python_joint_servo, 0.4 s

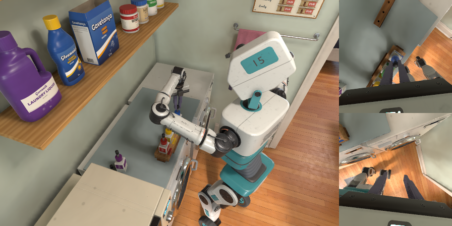R joints 126 67 -97 123 -64 104 -121, 327 -281 239, 0 0 -100, 0 -100 0, 60. L joints 109 27 -94 91 -74 93 -136, 470 101 196, 2 -1 -100, -34 -94 0, 17. Torso joints 363. Base. Camera -233 782 1121, 53 -46 -71, -67 -74 -1
right.servo_j([2.191, 1.169, -1.686, 2.152, -1.108, 1.815, -2.118])
right.gripper.move(0.060)
left.servo_j([1.899, 0.470, -1.648, 1.591, -1.285, 1.625, -2.370])
left.gripper.move(0.017)
torso.move(0.363)
base.move(0.000, 0.000, 0.000)

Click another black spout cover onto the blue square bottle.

right.servo_j([2.194, 1.168, -1.684, 2.150, -1.105, 1.818, -2.118])
left.servo_j([1.905, 0.467, -1.641, 1.581, -1.270, 1.644, -2.376])
left.gripper.move(0.000)
